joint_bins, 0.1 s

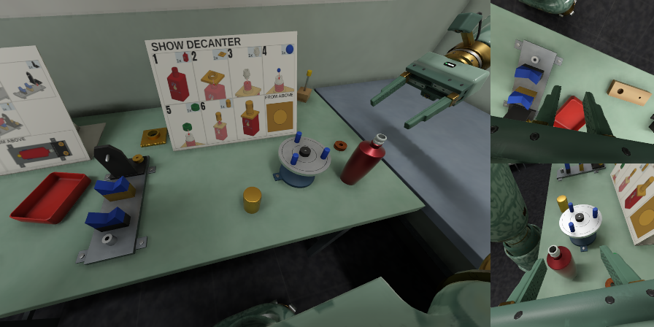R joints 138 89 -112 86 -80 125 -129, 428 -433 990, -3 79 -61, 100 3 -1, 80. L joints 146 73 -106 127 158 -126 104, 398 318 986, 0 0 -100, -8 100 1, 34. Torso joints 182. Base. Camera 212 -24 1209, 61 -19 -77, -31 -95 0

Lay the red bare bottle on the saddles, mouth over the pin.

128 128 128 129 128 128 129 186 128 129 128 128 128 128 128 79 128 124 129 122
